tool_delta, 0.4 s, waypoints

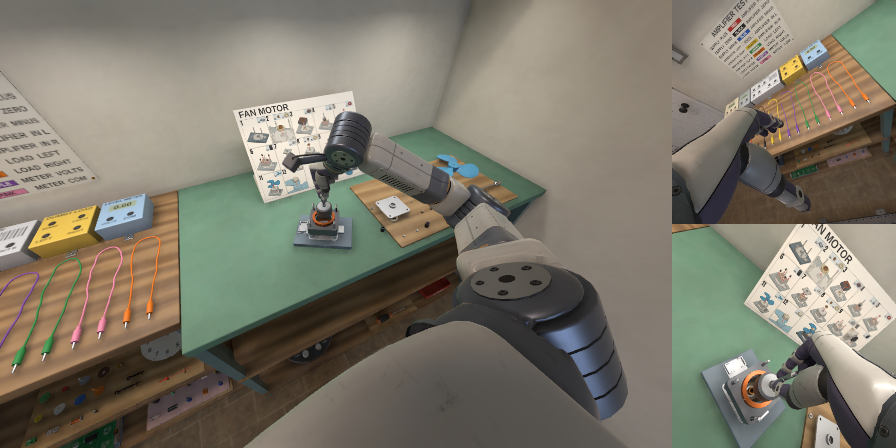R -36 382 461, 0 100 0, -43 0 90, 0, tips 15 37 124, 16 55 125, 6 45 63, -10 43 57, -22 41 52. L -518 226 -49, 0 100 0, 59 0 -81, 96, tips 15 12 123, 21 -106 124, 4 -106 125, -13 -107 122, -28 -104 102. Base. Camera 531, 0 73 69, 100 0 0

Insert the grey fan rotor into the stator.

R500500502500500500501t501508498i501492497m500500500r500500500l500500500 L499500500 B500500500
